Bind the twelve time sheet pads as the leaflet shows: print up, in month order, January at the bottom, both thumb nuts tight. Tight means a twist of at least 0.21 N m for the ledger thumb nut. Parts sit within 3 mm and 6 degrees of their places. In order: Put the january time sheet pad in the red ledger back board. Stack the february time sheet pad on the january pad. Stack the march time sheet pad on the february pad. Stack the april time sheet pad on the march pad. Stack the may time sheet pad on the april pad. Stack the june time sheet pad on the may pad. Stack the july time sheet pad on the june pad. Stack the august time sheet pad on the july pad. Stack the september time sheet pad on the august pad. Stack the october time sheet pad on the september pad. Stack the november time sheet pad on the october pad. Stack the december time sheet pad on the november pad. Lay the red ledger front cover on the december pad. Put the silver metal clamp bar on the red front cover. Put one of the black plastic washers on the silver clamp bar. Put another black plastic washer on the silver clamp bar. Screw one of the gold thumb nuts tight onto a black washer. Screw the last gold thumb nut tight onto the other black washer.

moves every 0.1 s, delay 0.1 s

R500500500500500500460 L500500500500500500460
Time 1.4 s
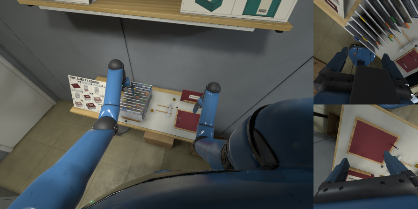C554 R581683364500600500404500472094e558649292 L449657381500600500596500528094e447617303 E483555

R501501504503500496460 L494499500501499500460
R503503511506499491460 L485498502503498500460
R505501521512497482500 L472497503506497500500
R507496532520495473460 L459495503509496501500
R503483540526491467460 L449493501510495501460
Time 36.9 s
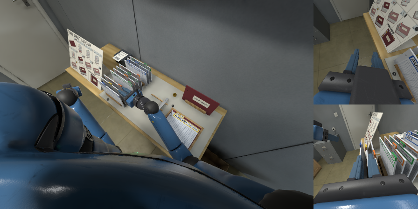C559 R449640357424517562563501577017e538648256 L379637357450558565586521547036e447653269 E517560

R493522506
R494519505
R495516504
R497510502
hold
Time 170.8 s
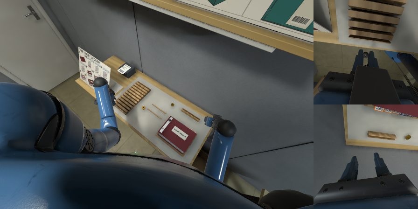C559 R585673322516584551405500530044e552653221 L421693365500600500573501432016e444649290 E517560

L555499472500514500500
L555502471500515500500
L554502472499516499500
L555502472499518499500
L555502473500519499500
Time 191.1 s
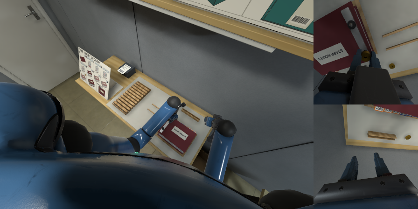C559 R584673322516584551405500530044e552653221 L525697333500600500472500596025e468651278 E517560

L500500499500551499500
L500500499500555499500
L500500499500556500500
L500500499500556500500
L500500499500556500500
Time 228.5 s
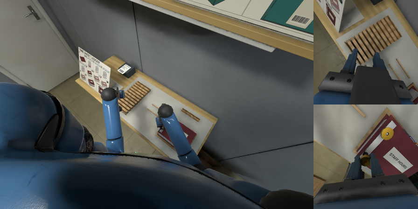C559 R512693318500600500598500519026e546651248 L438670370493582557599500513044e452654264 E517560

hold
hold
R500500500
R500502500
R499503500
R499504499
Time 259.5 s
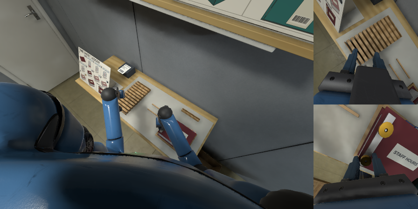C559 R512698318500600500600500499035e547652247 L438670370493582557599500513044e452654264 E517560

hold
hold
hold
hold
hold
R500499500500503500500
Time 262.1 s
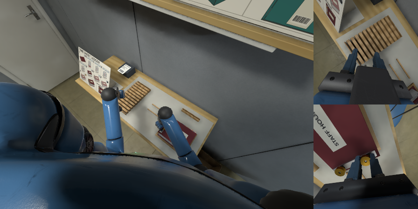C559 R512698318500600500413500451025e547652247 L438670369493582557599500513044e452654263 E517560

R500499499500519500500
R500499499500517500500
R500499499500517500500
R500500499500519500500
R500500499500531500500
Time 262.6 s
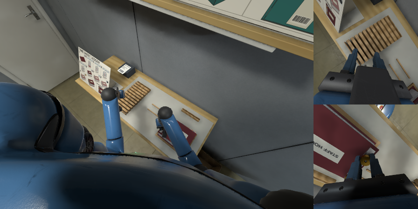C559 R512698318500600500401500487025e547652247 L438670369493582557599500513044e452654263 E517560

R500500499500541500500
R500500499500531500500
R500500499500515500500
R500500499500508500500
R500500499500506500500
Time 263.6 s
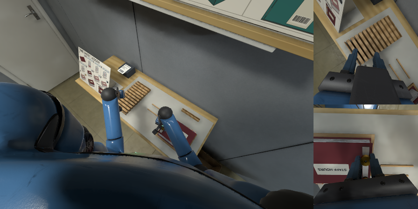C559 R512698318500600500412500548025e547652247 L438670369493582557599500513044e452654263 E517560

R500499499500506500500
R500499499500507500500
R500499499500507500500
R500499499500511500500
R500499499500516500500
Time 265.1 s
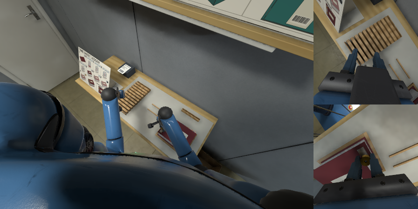C559 R512698318500600500448500585025e547652247 L438670369493582557599500513044e452654263 E517560

R499499499500518500500
R499499499500517500500
R499499499500513500500
R499499499500509500500
R499499499500507500500
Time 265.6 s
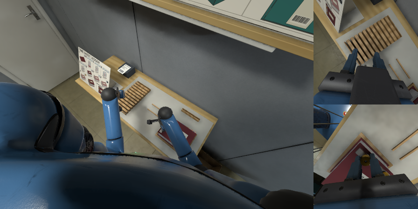C559 R512698318500600500474500597025e547652247 L438670369493582557599500513044e452654263 E517560

R499499499500506500500
R499499499500506500500
R499499500500507500500
R499499500500512500500
R500500499500498500500
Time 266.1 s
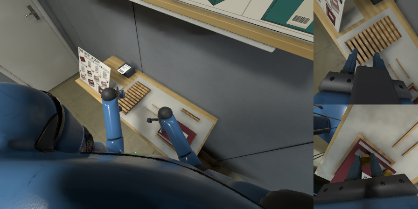C559 R512698318500600500485500599025e547652247 L438670369493582557599500513044e452654263 E517560

hold
hold
R500500499500500500500
hold
R500500500500501500500
R500500500500505500500
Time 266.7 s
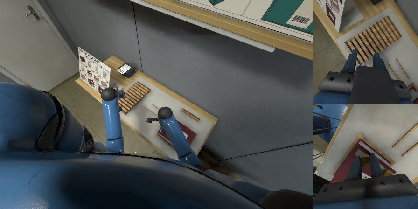C559 R512698318500600500483500599025e547652247 L438670369493582557599500513044e452654263 E517560

R500500500500507500500
R500500500500505500500
hold
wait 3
R501500499500503500519
hold
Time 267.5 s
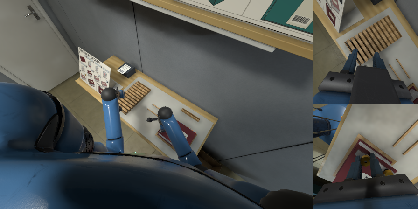C559 R512698318500600500488500599025e547652247 L438670370493582557599500513044e452654264 E517560

hold
R500499500
hold
hold
R500497500
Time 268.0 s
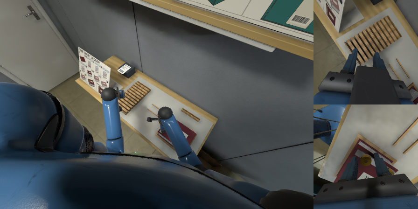C559 R512698318500600500490500600044e547652247 L438670370493582557599500513044e452654264 E517560

R500490500
R500483499501500500500
R501478496502500501500
R504477491505500503500
R508478485511500506500
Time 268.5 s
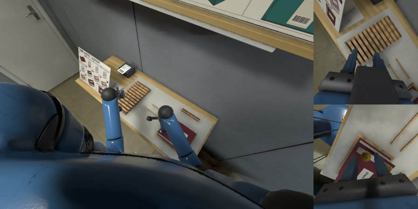C559 R512692317499600502490498600044e547652246 L438670369493582557599500513044e452654263 E517560

R510479480514500507500
R511480479515500507500
R510482481513500507500
R507487487510500505500
R504492493506500503500
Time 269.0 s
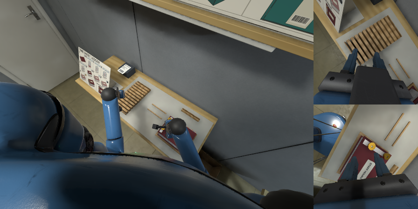C559 R517680308487596525492474596044e557654226 L438670370493582557599500513044e452654264 E517560

R501497497
hold
hold
hold
hold
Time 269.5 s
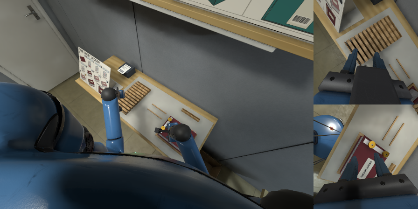C559 R518678305485594530493468595044e560653221 L438670369493582557599500513044e452654263 E517560

hold
hold
hold
hold
R500499500
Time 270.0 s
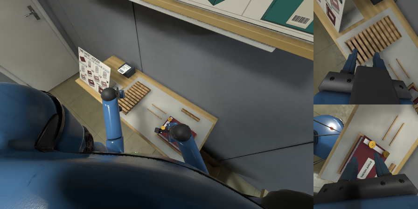C559 R518678305485594530493468595044e559653221 L438670370493582557599500513044e452654264 E517560

hold
hold
hold
hold
hold
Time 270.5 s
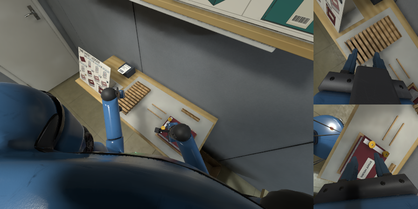C559 R518678305485594530493468595044e559653221 L438670370493582557599500513044e452654264 E517560

done
